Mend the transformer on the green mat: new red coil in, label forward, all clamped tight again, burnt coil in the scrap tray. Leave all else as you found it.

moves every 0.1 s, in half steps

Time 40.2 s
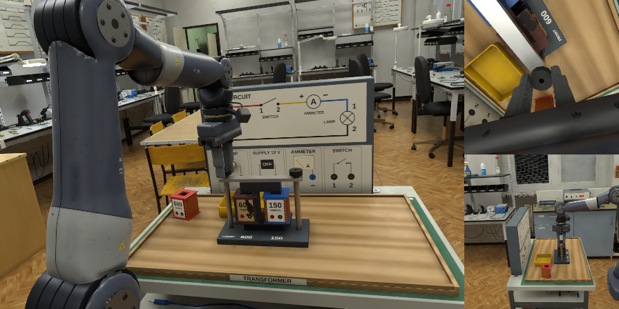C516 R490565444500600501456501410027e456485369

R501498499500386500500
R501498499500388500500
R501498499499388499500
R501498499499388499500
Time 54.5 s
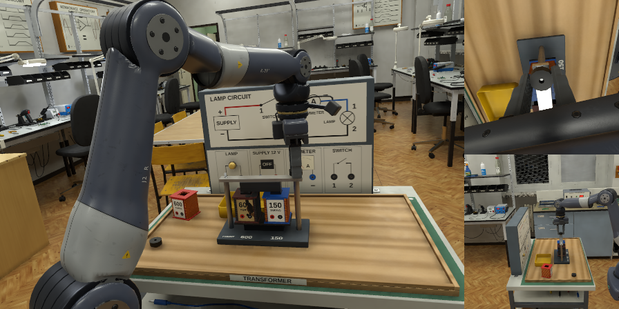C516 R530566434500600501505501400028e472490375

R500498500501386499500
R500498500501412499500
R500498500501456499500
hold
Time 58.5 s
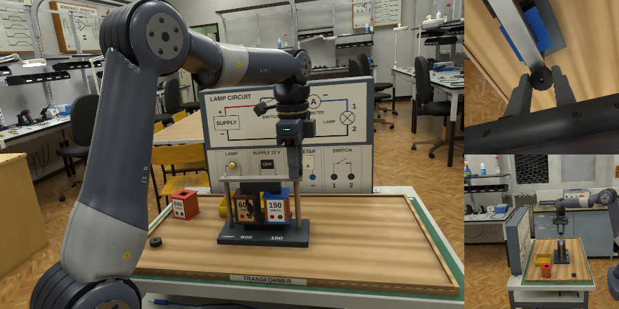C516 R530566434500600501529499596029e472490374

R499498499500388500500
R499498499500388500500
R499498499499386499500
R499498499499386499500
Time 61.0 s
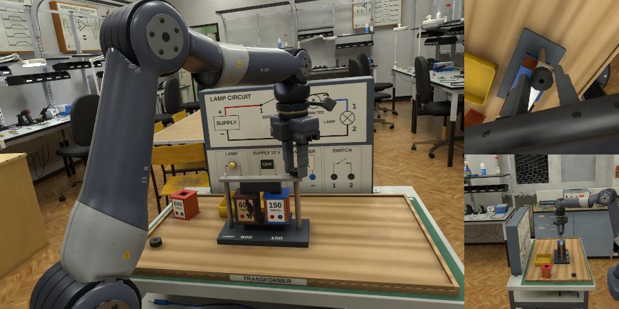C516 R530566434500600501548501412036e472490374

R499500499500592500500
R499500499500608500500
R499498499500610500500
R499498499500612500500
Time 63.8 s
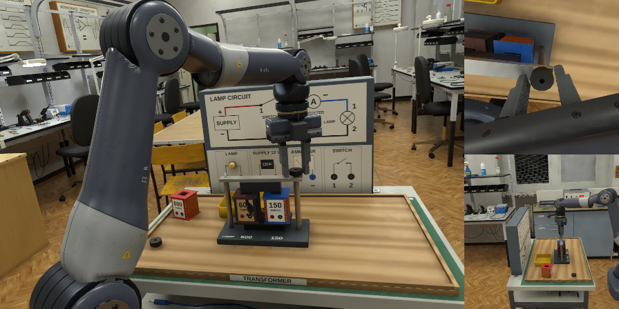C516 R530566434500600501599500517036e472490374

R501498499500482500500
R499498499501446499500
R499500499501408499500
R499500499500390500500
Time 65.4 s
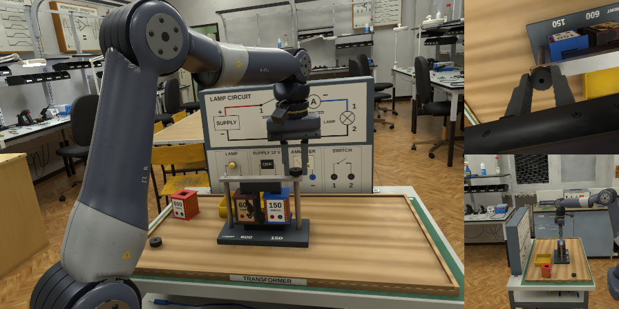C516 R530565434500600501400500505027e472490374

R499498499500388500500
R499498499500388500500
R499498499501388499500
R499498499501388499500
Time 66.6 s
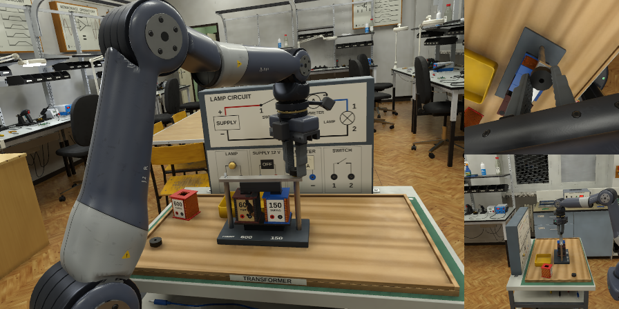C516 R530565434500600501553501415027e472490374

hold
R499498499500502500509
R499498499500506500500
R500498500500518500500
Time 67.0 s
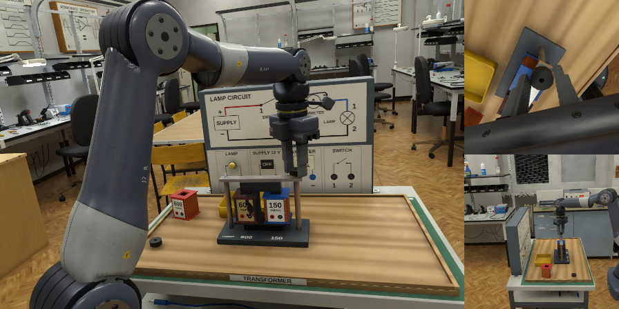C516 R530565434500600501552501415036e472490374

R501500499500554500500
R500500497500592500500
R500500497500608500500
R499498499500612500500
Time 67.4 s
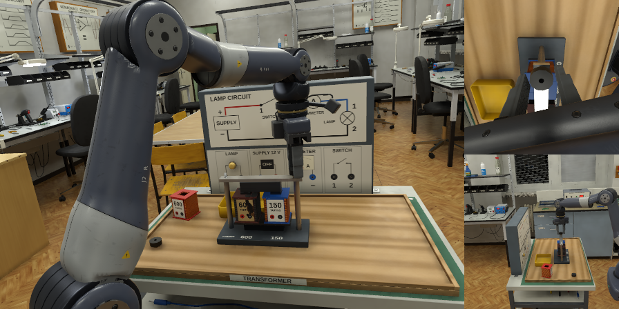C516 R530565434500600501496501400036e472490374

R500498500500614500500
R500498500500614500500
R499500499501612501500
R499500499501612501500
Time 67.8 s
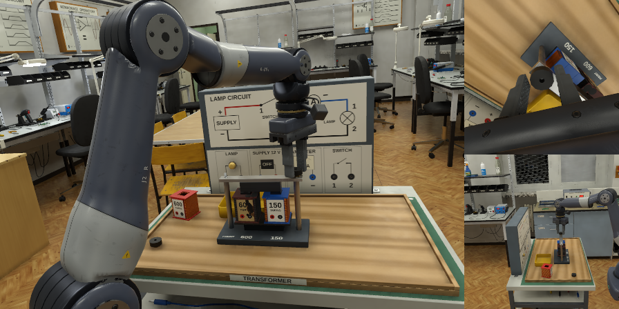C516 R530565434500600501422500437036e472490374

R500500497500612500500
R501500499500614500500
R499498499500614500500
R499498499500612500500
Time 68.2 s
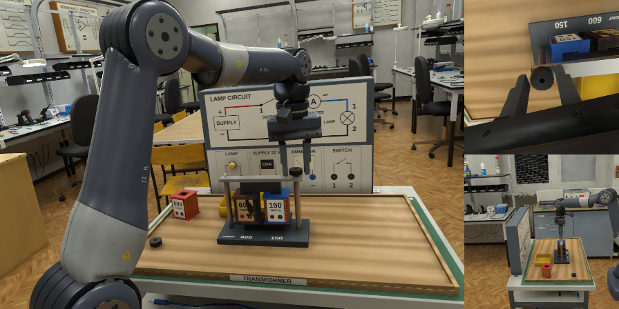C516 R530565434500600501401500517036e472490374

R499498499500612500500
R500500500500614500500
R500500500500612500500
R499500499501612501500
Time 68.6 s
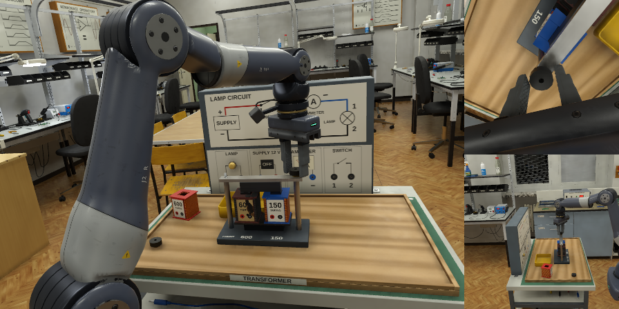C516 R530565434500600500447500585036e472490374

R500498497501614501500
R500498497500612500500
R500500500500612500500
R500500500500612500500
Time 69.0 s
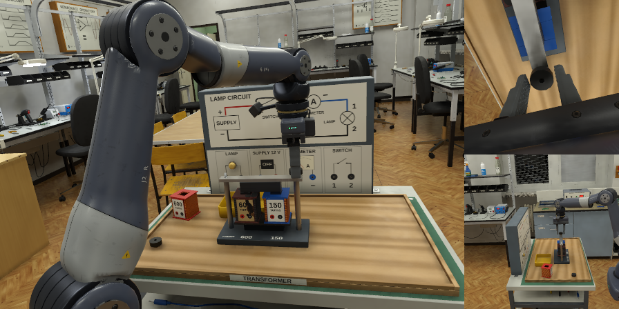C516 R530565434500600501528499596036e472490374

R499498499500614500500
R499498499500606500500
R499498499500566500500
R501500499500524500500
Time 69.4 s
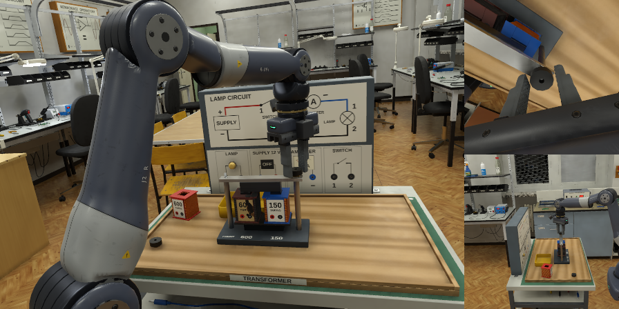C516 R530565434500600500584500555036e472490374

hold
hold
R499498499501494499489
R499498499501482499500
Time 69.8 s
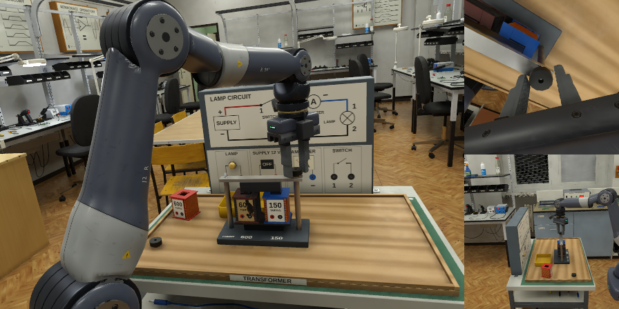C516 R530565434500600501584499555032e472490374

R499498499500444500500
R499500499500408500500
R499500499500390500500
R499500499500386500500
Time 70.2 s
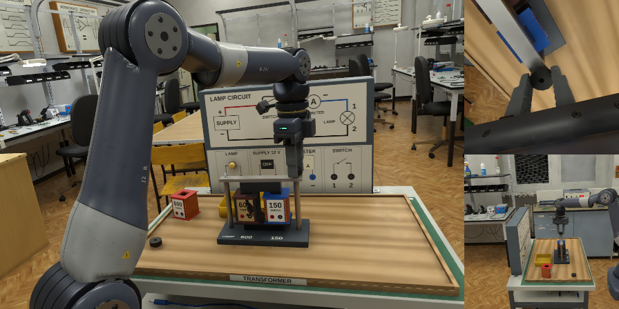C516 R530565434500600501540499592027e472490374

R499500499500386500500
R499500499500388500500
R499500499500386500500
R499500499499386499500
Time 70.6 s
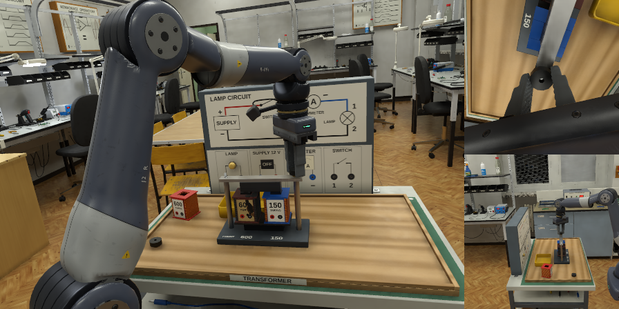C516 R530565434500600501457499590027e472490374

R499500499499388499500
R499500499500386500500
R499500499500386500500
R499500499500388500500
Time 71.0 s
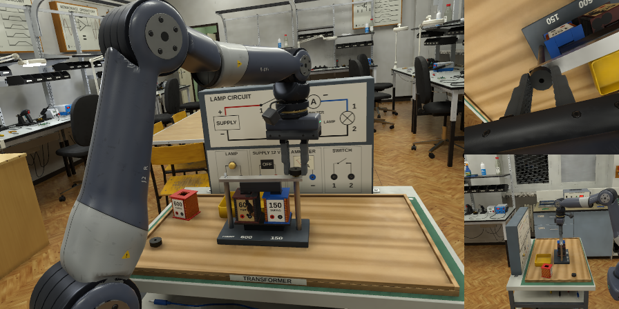C516 R530565434500600501404500528027e472490374

R499500499500386500500
R500500497499386499500
R500500497499388499500
R499500499500386500500
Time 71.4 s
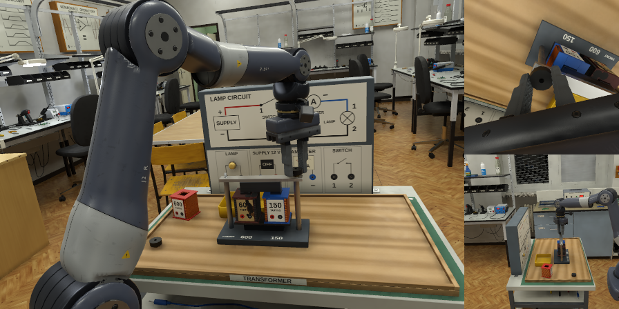C516 R530565434500600501416501446027e472490374

R499500499500388500500
R499500499500388500500
R499500499500386500500
R501500499500386500500
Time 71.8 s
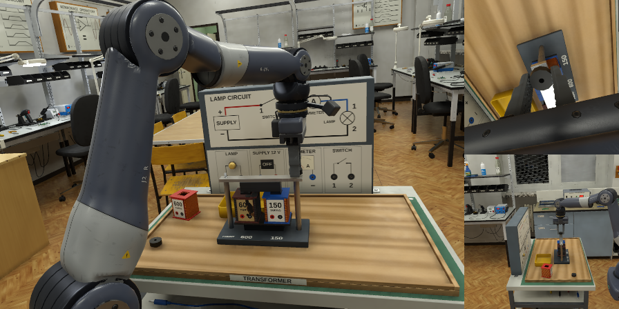C516 R530565434500600501484501401027e472490374

R501500499500386500500
R500500500501394499500
R500500500501434499500
R500500500500476500500
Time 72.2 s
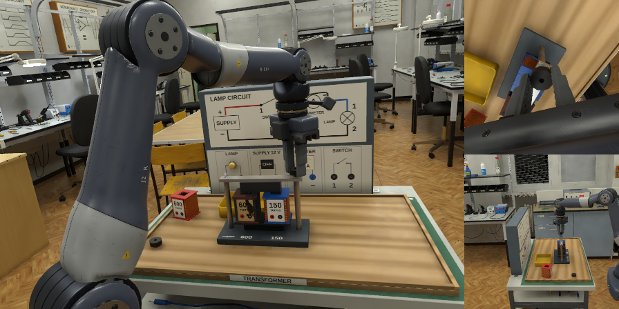C516 R530565434500600501552501414027e472490374

R500500500500496500500
hold
R500500500500502500509
R500500500500506500500
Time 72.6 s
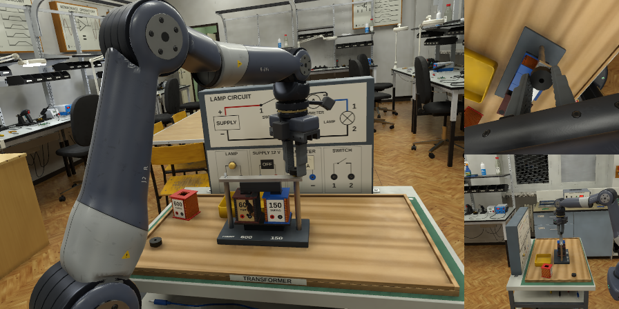C516 R530565434500600501553501415029e472490374

R500500497500518500500
R500500497500554500500
R499498499500592500500
R499498499500610500500
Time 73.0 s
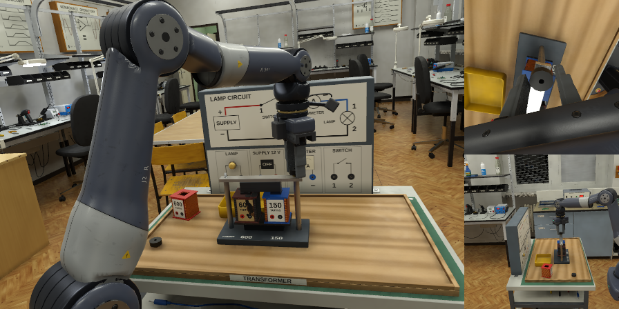C516 R530565434500600501517501401036e472490374

R499498499500612500500
R501500499500614500500
R500500500500612500500
R499500499500614500500
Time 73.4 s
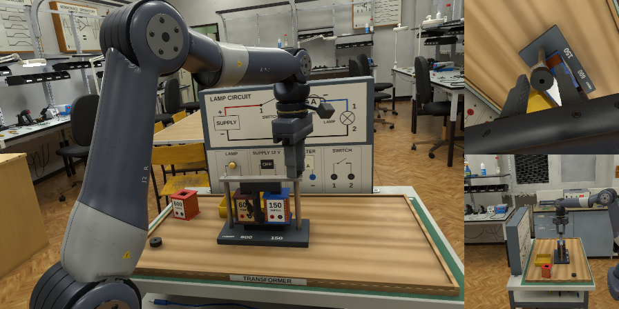C516 R530565434500600501437500422036e472490374

R499498499500612500500
R500498497500612500500
R501500499500614500500
R500500500500612500500
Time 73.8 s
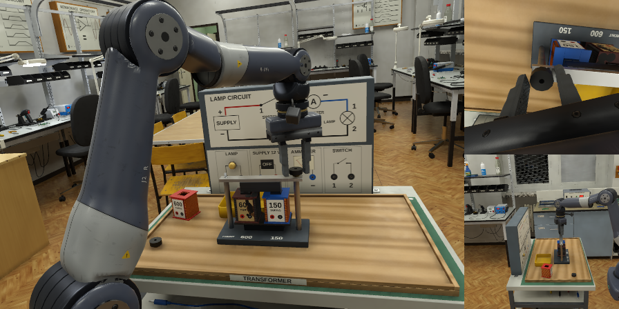C516 R530565434500600501400500495036e472490374

R499498499500614500500
R499498499500614500500
R499498499501612501500
R500500500501612501500
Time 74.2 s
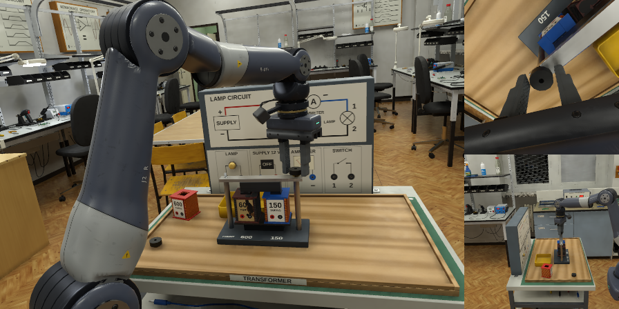C516 R530565434500600501430499572036e472490374

R500500497500614500500
R500500497500612500500
R499498499500612500500
R500498500500614500500
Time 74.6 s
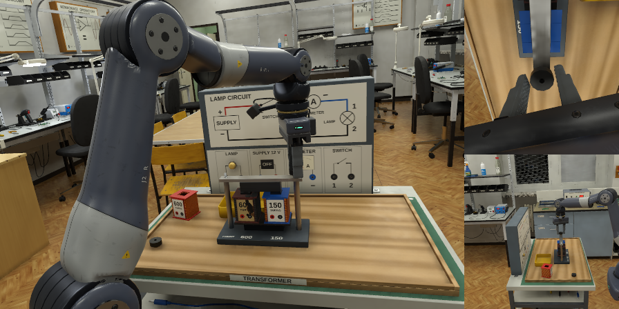C516 R530565434500600501507499600036e472490374

R500500500500614500500
R499500499500614500500
R499498499500604500500
R499498499500566500500
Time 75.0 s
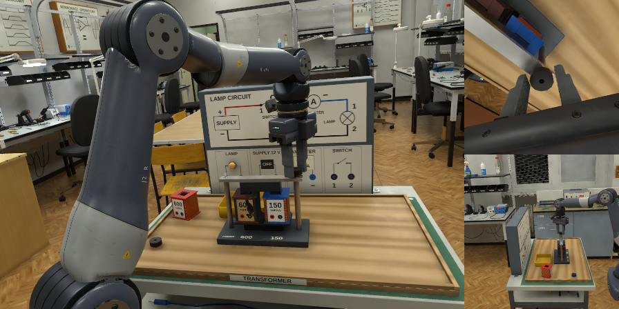C516 R530565434500600501579500562036e472490374

hold
hold
hold
R501498499501494499489
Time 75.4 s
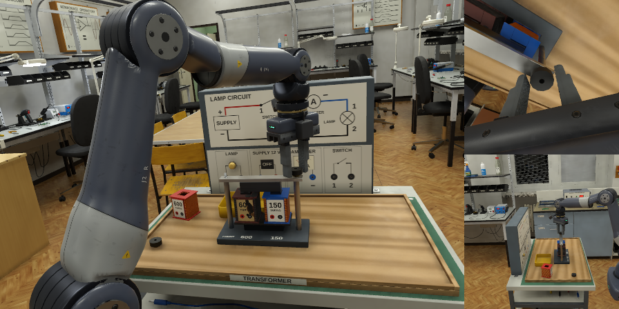C516 R530565434500600501585500553036e472490374

R501498499501482499500
R499500499500444500500
R499500499500408500500
R499500499500392500500
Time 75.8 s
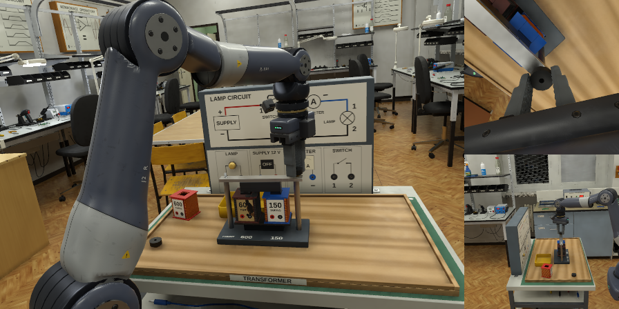C516 R530565434500600501557499582027e472490374

R499500499500388500500
R499500499500388500500
R499500499500386500500
R499500499499386499500
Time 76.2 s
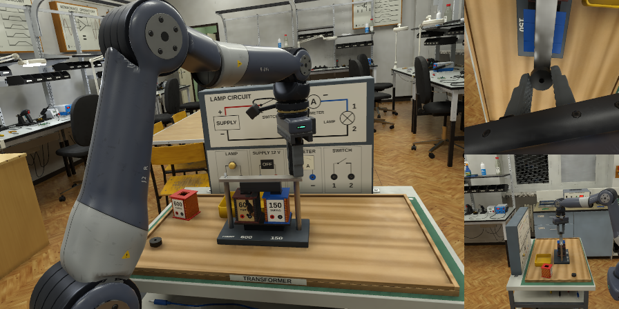C516 R530565434500600501477499597027e472490374

R499500499499386499500
R499500499500388500500
R499500499500388500500
R499500499500388500500
